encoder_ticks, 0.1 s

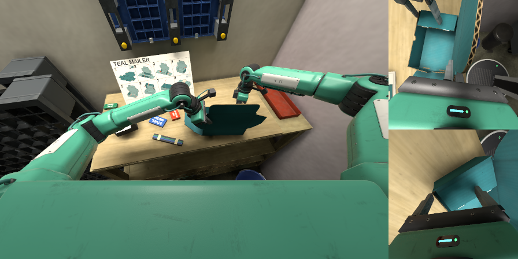R joints 84 40 -101 83 -82 81 -31, 614 -243 92, -22 6 -97, -93 28 23, 105. L joints 56 24 -68 114 -116 73 -10, 484 -72 168, 9 -56 -82, -100 -2 -9, 2. Torso joints 680. Base. Head 0 57. Camera 126 -1 657, 54 0 -84, 0 -100 0
2999,2499,893,2996,1113,2968,1691,105,2685,2317,1273,3348,726,2875,1933,2,680,0,0,2048,2046,2700

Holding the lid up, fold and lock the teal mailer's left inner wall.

3009,2525,879,3026,1098,2945,1873,105,2684,2318,1274,3350,723,2873,1934,0,680,0,0,2048,2046,2699
